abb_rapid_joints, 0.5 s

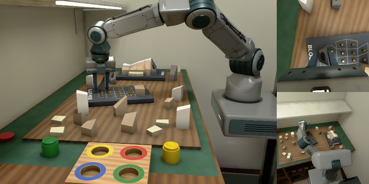R joints -51 55 -59 77 33 67 68, 650 142 51, 9 -25 -96, -95 -30 -1, 34. Torso joints 389. Base. Camera 372 1103 334, 13 -95 -30, -99 -13 0
MoveAbsJ [-51.0,55.2,-59.4,77.3,32.7,66.6,67.5], vmax, fine, tool0;
g_MoveTo 34.1;
Set_torso [389.4];
Set_base [0.0,0.0,0.0];

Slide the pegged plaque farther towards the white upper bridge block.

MoveAbsJ [-54.1,53.8,-58.4,74.2,32.1,69.2,62.7], vmax, fine, tool0;
